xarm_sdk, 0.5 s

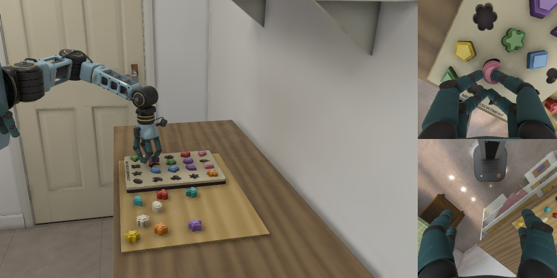R 283 -37 1220, 0 0 -100, 0 100 0, 112, tips 19 -66 131, 19 66 131, -19 66 131, -19 -66 131. L 267 528 960, 0 0 -100, 97 -23 0, 12, tips 19 14 130, 19 -14 131, -19 -5 130, -19 6 130. Base. Camera 1051 -463 1513, -45 82 -36, 87 48 2
right.set_servo_cartesian([282.8, -37.4, 1220.3, -179.9, -0.1, 180.0])
right.set_gripper_position(850)
right.move_thumb(18.6, -65.8, 131.2)
right.move_index(18.6, 65.7, 131.2)
right.move_middle(-18.6, 65.7, 131.2)
right.move_ring(-18.6, -65.7, 131.2)
left.set_servo_cartesian([266.7, 527.8, 960.3, -179.8, 0.1, 76.8])
left.set_gripper_position(90)
left.move_thumb(18.8, 14.2, 130.3)
left.move_index(18.6, -13.8, 130.7)
left.move_middle(-18.6, -5.4, 130.2)
left.move_ring(-18.6, 6.1, 130.0)
base.move(0.0, 0.0, 0.0)

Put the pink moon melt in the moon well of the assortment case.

right.set_servo_cartesian([282.7, -37.4, 1220.4, -179.9, -0.1, 180.0])
left.set_servo_cartesian([266.8, 528.6, 954.0, -179.8, 0.0, 76.7])
left.set_gripper_position(0)
left.move_thumb(18.8, 6.3, 127.3)
left.move_index(18.6, -1.0, 125.2)
left.move_middle(-18.6, 5.2, 124.9)
left.move_ring(-18.6, -4.5, 124.9)
base.move(-0.1, 0.1, 0.0)
